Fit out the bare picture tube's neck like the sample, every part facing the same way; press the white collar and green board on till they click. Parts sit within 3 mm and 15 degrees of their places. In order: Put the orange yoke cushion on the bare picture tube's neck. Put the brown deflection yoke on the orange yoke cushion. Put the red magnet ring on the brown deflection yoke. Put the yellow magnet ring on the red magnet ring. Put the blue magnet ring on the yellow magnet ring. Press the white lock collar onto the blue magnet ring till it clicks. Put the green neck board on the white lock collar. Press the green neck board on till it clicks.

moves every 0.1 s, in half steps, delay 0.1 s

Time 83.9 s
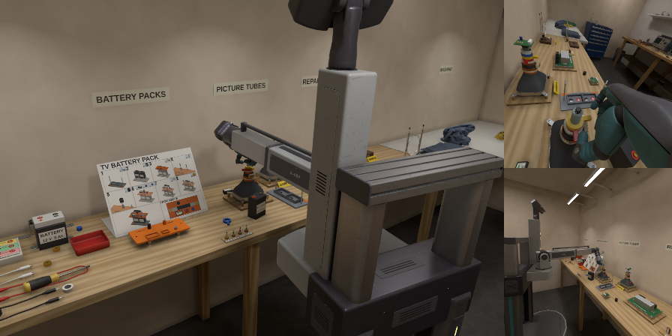C521 R498652658498592538600501502025t516518606i516579605m506536586r491531578l482532570e488607614

R465518404
R459542404497504499500
R456554408497506499500
R456564414498506501500
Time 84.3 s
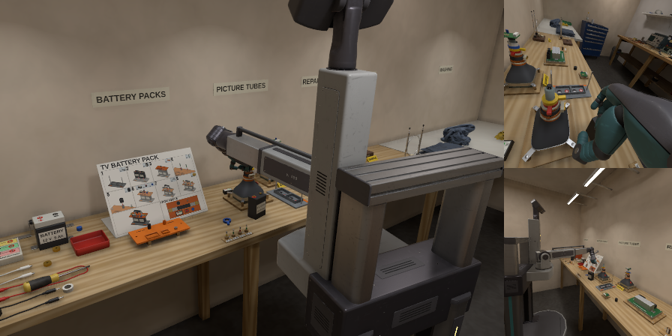C521 R490656638500592539600501500025t516518606i516579605m506536586r491532578l482532570e481613597

R455570418498506501500
R459576421
R462580424496506499500
R465582432496506501500
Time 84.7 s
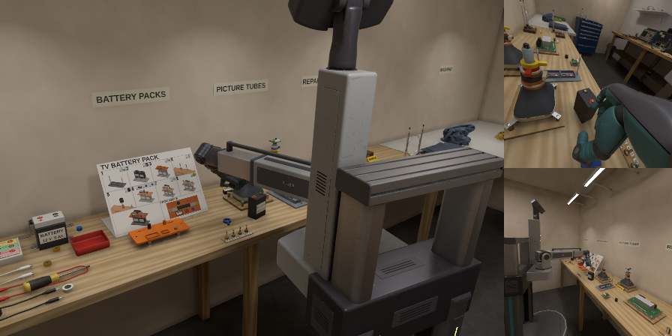C521 R482671620501592539600500496025t516518606i516579605m506536586r491532578l482532570e473626583

R467582440498506501500
R476574451498504501500
R480564463
R487544475498502501500
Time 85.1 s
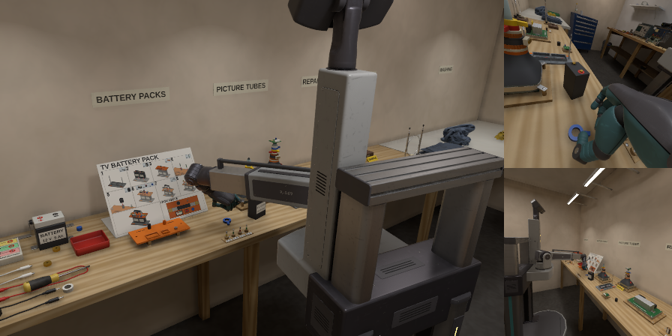C521 R476687608503592538600500493025t516518606i516579605m506536586r491532578l482532570e468639575

R492528484
hold
R500504500498500501500
hold
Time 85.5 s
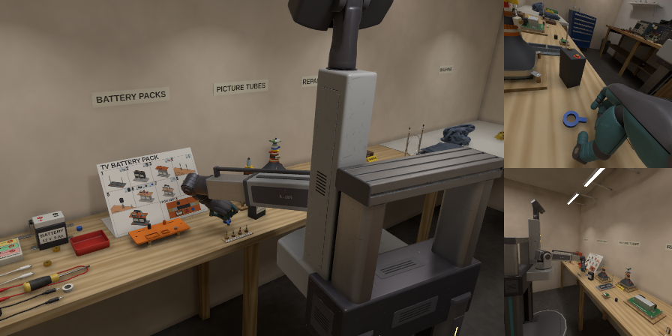C521 R474692605503592538600500492025t516518606i516579605m506536586r491532578l482532570e467642573

hold
hold
R503504509
R507512519
R513524529
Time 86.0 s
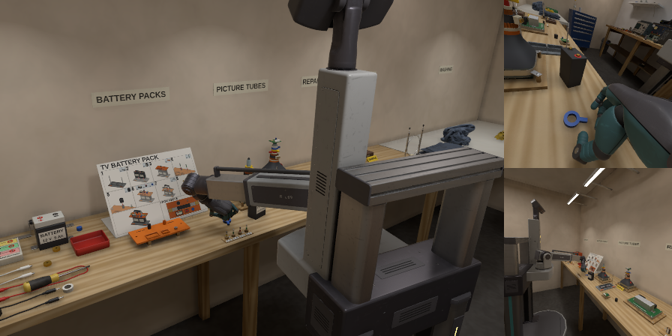C521 R475693606503593537600500492025t516518606i516579605m506536586r491532578l482532570e467643575

R516532537
R514538533
R509538524
R505530513
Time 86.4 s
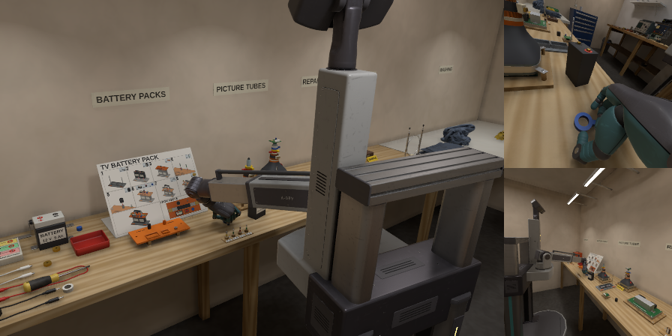C521 R477701613503593537600500492025t516518606i516579605m506536586r491532578l482532570e469649580

R502520506
hold
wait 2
Rt500503499i500497500
Rt500504498i500495500
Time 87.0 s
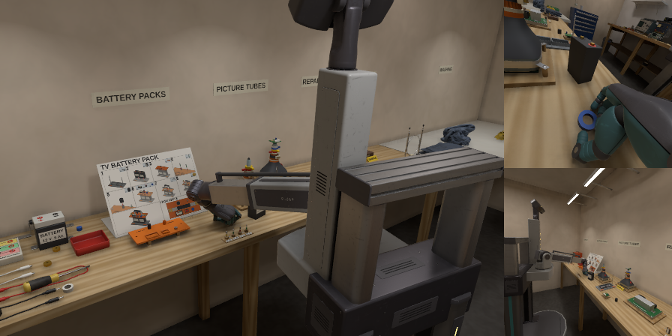C521 R477702613503593538600500492024t517518606i516579605m506536586r491532578l482532570e469651581

Rt500505498
Rt500505499
R499504503t500505499i500496500
Ri500496501
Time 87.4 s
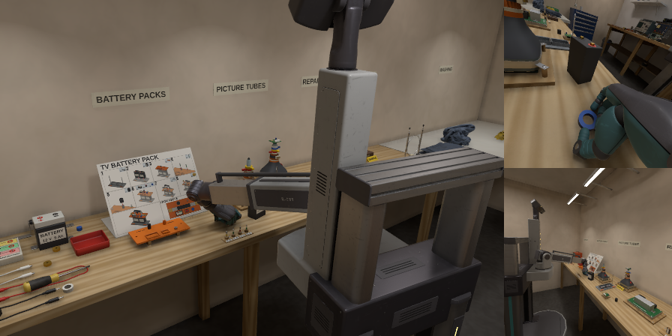C521 R478703613503593537600500492017t517524604i517576605m506536586r491532578l482532570e469651581

Ri500496501
Rt500502500i500496500
Rt500498500i500499500
Rt500500499i500497499m501500499r500499498l501500499
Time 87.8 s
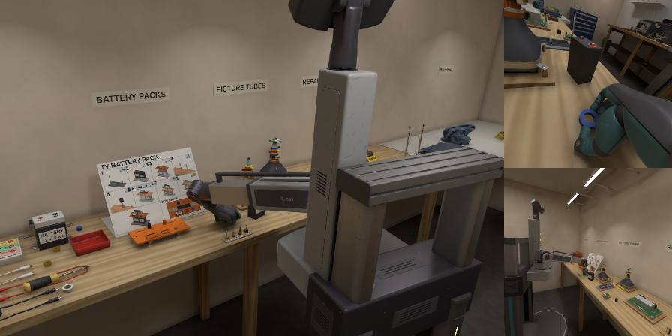C521 R478703613504593537600499492014t517526604i517574605m506536586r491532578l482532570e469651581

Rt501503499i501494499m501498496r500499496l501499496
Rt500505499i501493499l502499496
Rt501506499i501494499m500498496r500499496l502500496
Rm500498496r500499496l502500496
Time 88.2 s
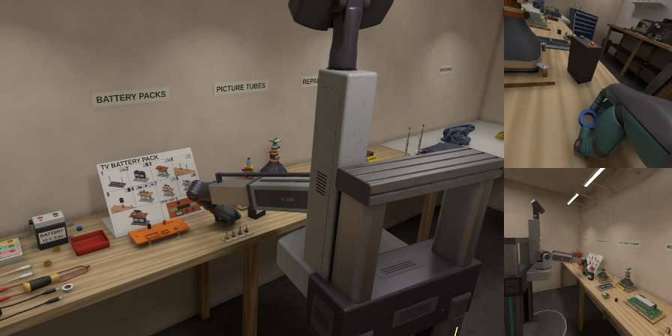C521 R477703613503593537600500492012t517526604i517572604m507534583r492531575l483531566e469651581

Rt500506498m500499496r500499496l501499496
Ri500494498m500499496r500499496l501499496
Rm500499496r500499496l500499496
R501500502m500499496r500499496
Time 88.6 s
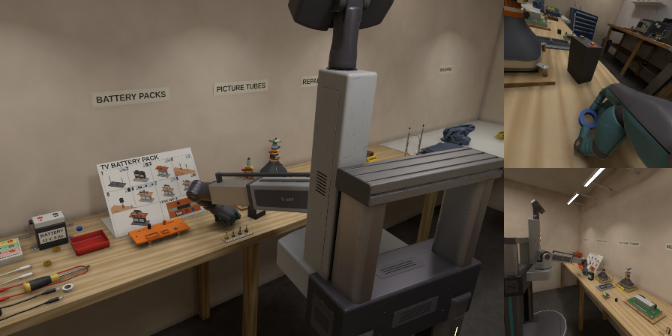C521 R477703613503593537600500492011t517526604i517572604m507533578r492529570l484531561e469651581

R501494502i501494499m500499496r500499496l500500498
R501480502m500500496r500500496l500501498
R501464504500496500500t500504499i500496500r500500496
R504450505500490500500t500502499i500498499m500501499r500501498l501500501
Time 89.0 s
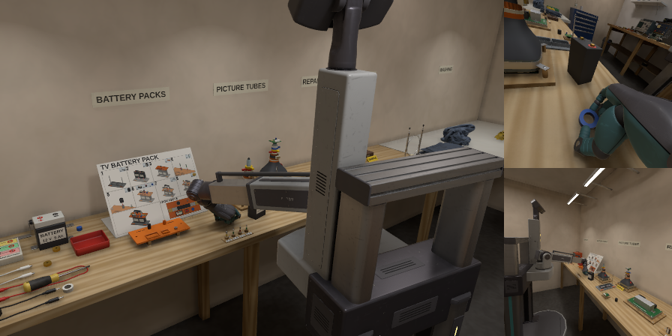C521 R477700613503593537600500492011t517526604i517572605m507532573r492528566l483531557e469648581

R505442507500482500500i500498499m500501501r500501500l501500503
R509434512500474500500m500501503r500501501l500500504
R513434519500466500500l500500504
R518436525500462500500m500500503r499500500
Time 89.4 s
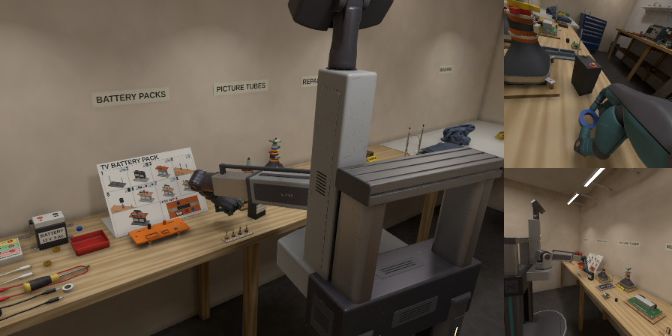C521 R478688615497593537600500507012t517526604i517572605m507533574r492529567l483531559e475637578

R518438532502460499500i500497499m500500501
R523440539502460499500t501504499i501496499m500500499r500500498l501500500
R524442542503460501500i501495499m500500497r500500497l501500499
R526446544503460501500t501505499m500500496r500500496l501500498
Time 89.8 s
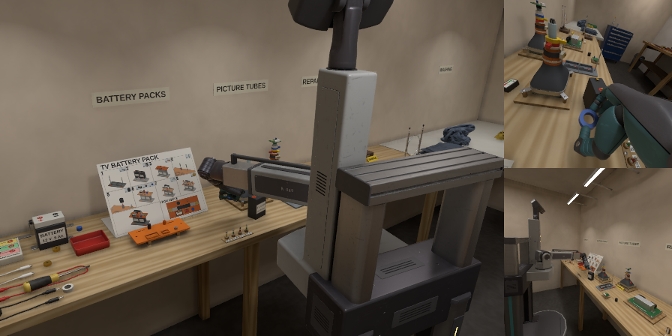C521 R482675622487593534594500535012t517526604i517572605m507533575r492529567l483531560e486626578

R527446545502460499500t500506498i500494498r500500496
R525446546502460499500i501494498m500500498l501500499
R525446546501460502500t500507498
R528446547501462502500m500500499
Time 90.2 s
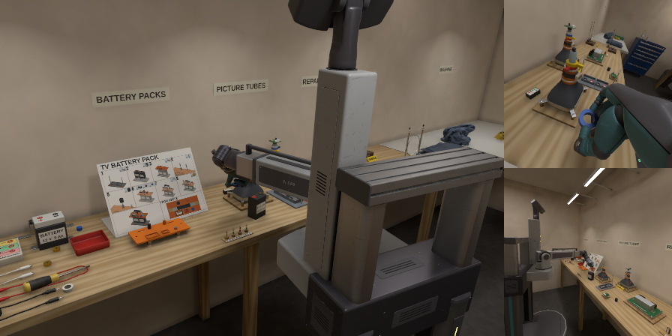C521 R486664630478593529580500560012t517526604i517572605m507533571r492529565l483530557e499617581

R529446549503462501500
R526448548502460499500
R526446548502460499500
R526446548503460501500
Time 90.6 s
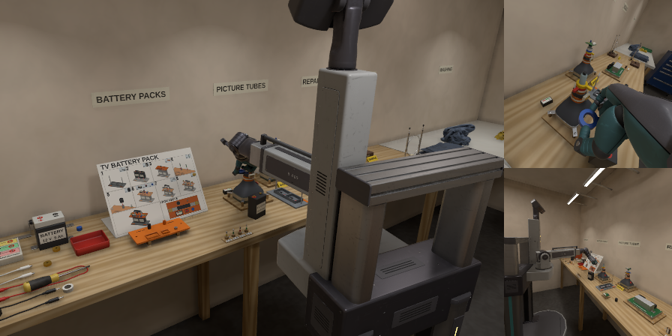C521 R491652640470593521559500580011t517526604i517572605m507533570r492529564l483530557e511608587

R528448547503460501500
R528452547502462499500
R527458550502462499500t501506498l500501500
R525468551500460500500t501504499i500497499
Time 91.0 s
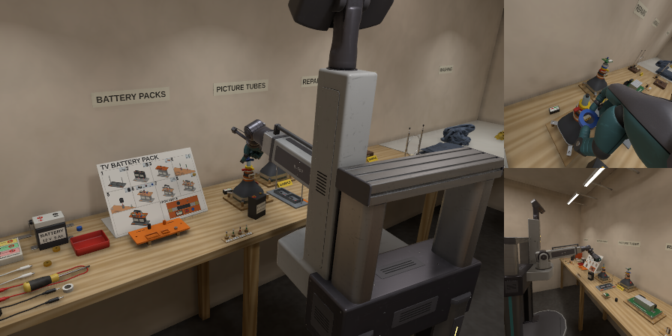C521 R496642649465593513535500594011t517526604i517572605m507533570r492529564l483530557e523600597

R527480550500460500500t501503499m500500502r499500500l501500502
R527494550502460499500t500503499m500500504r499500502l501500504
R527508550503460501500
R525520551500462500500t500505498i501496499l501500502
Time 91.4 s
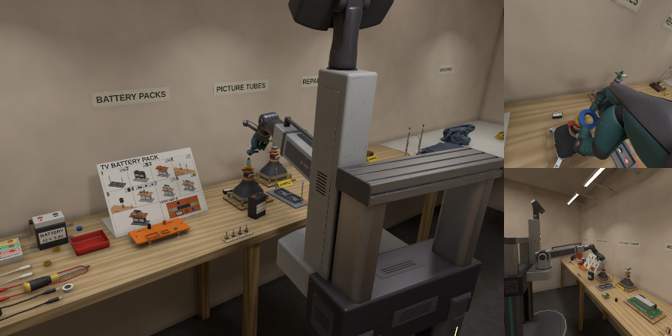C521 R501639659463593502506500600012t518526604i517572605m507533573r492529566l483531559e534598609

R524530549500464500500i501495499m500500499r500500497l501500500
R523532545500466500500t500506498m500500497l501500499
R520532537502472499500i500494498l501500499
R515526529502480499500t501507498i501493498m500500498r500500497l501500499
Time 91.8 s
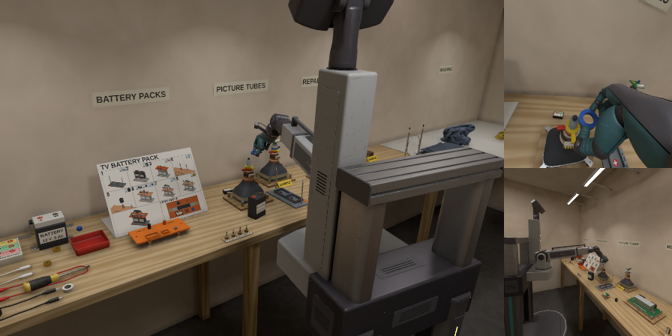C521 R506645668463593492480501598012t517526604i517572605m507533572r492529565l483531558e542603623

R508518516500488500500m500500498
R505508509500494500500
R501502504t500505498i500496498
Rt500503499i500498499m500500502r499500499l501500502
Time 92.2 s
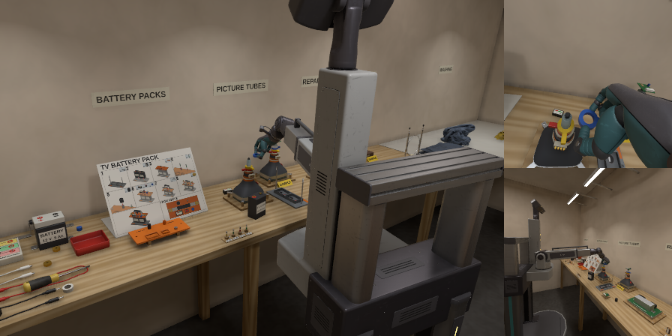C521 R507648671464593490473500596011t518526604i517571605m507533570r492529564l483531557e544605626

Rm500500503r499500501l501500503
Rm500500504r499500502l501501504
Rm500500504r500500502
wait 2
R493500498498498501500
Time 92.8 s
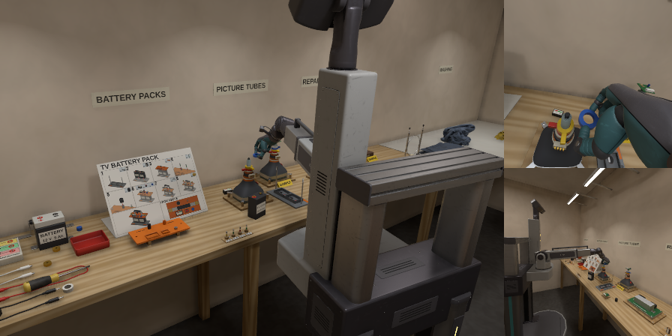C521 R507648671464593490473500596012t517526604i517572605m507533576r492529568l483531560e544605626

R485500493
R472498489497500499500r499500500l501500502
R465498485497500497500
R465502487
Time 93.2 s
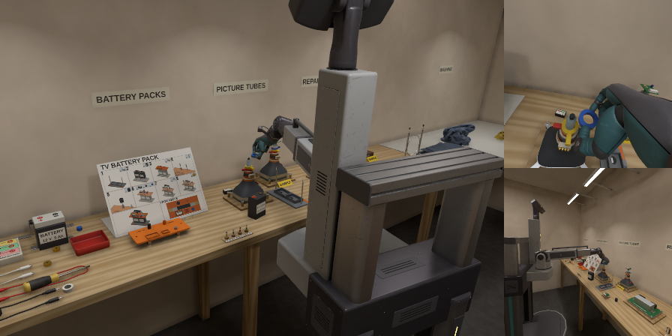C521 R503648669465593489472501596012t517526604i517572605m507533576r492529568l483531561e540604625

R473508491497498499500
R485512495
R493516498
R498516501
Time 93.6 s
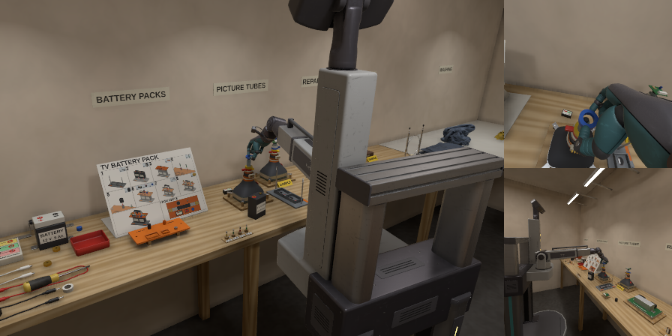C521 R499649667466593487471503596012t517526604i517572605m507533576r492529569l483531561e536606624

R501516502
R501520502
R501526502
R500530500
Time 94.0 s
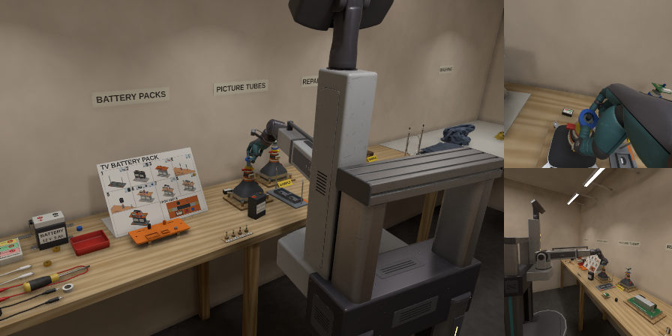C521 R498653667466593487471503596012t517526604i517572605m507533576r492529569l483531561e536609624

R500528500
R501522502
R501512502
R501504502
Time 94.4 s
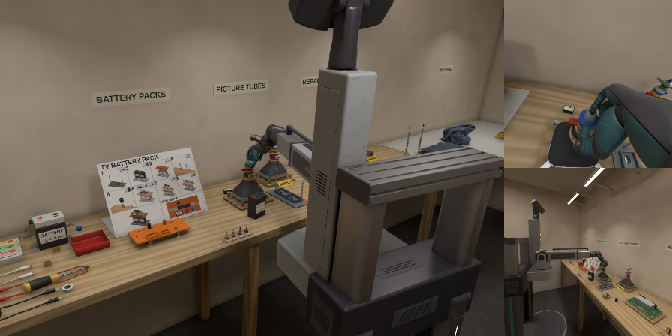C521 R498658667466593487471503596012t517526604i517572605m507533576r492529569l483531561e536613624

hold
hold
Rt500501500i500498500l500500501
Rt500499500i500499500r500500499l501500500
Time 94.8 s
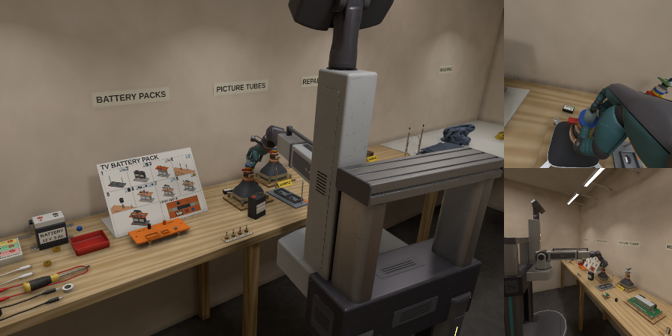C521 R498659667466593487471503596012t517526604i517572605m507533576r492529569l483531561e536613624

Ri500501500r501500500l501500500
Rr501500500
Rt500499500i500502500r499500500
Rr499500500
Rt499495502i499505500m500500501l500500501
Rt499494502m500501506r500501503l500500502
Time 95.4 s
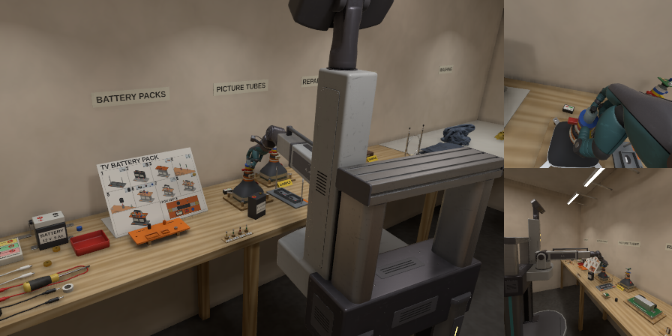C521 R498659667466593487471503596016t517523605i517576605m507533576r492529569l483531561e536613624

Rt499495502m500502508r500501506
Ri500501500m500503508r500501506l500500505
Rr500501505l499502507
Rt500499500m499501503l499502507
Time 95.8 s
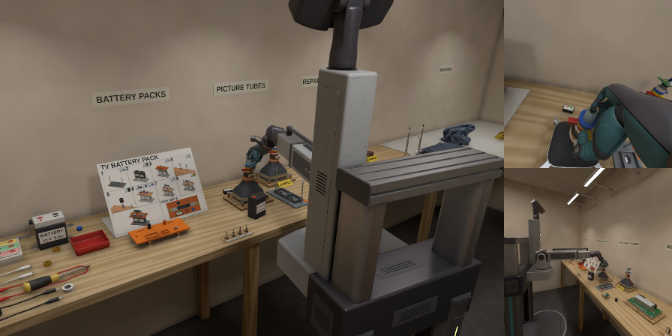C521 R498659667466593487471503596024t516518607i516579605m507536585r492530576l482531566e536613624

hold
hold
R504492501m500501501
R510478503
R522460507
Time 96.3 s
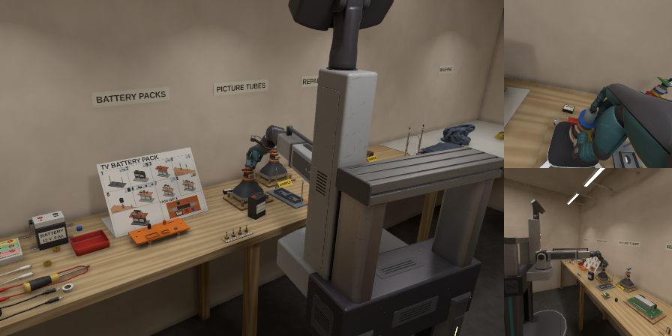C521 R499658667466593487471503596025t516518607i516579605m506536587r492531578l482532570e537611624

R536446510
R544432510
R537426503
R509434484
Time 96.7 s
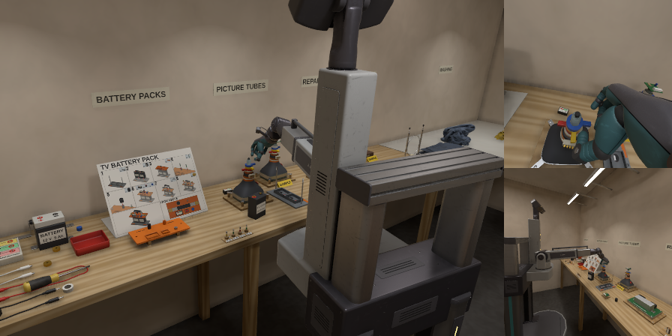C521 R506645668466593487471503596025t516518607i516579605m506537587r492531578l482532570e543600625

R476452462
R444480440
R425504427
R417518424501500502500
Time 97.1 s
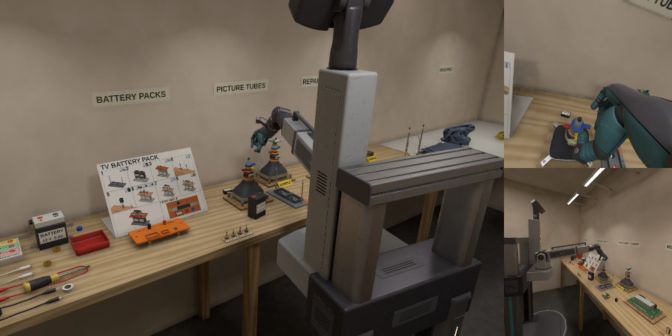C521 R499637659466593487472503596025t516518607i516579605m506537587r492531578l482532570e536596615

R417524424
R416526422
R418526421
R420526421
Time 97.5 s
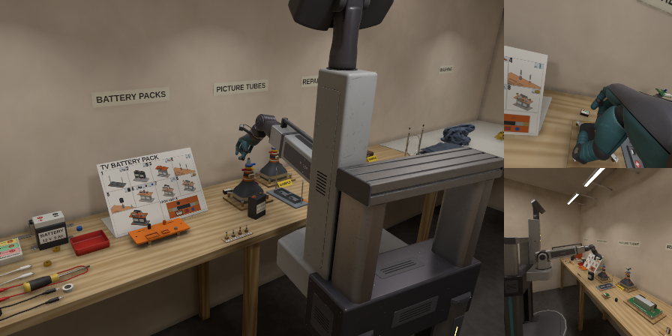C521 R482642642465593488472502596025t516518607i516579605m506537587r492531578l482532570e522601600

R422526420
R423526417
R425526417
R426526414499500503500
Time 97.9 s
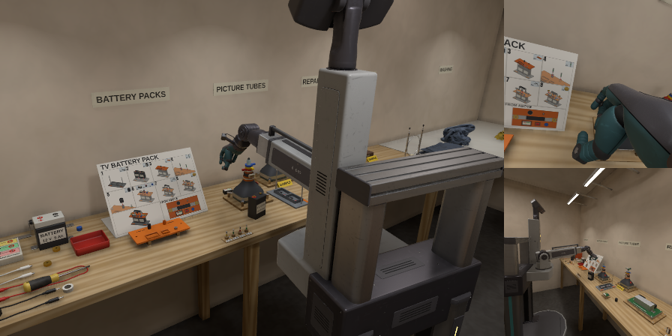C521 R466648625465593488472502596025t516518607i516579605m506537587r492531578l482532570e510605585

R430526413
R432528412
R432526412
R434526411
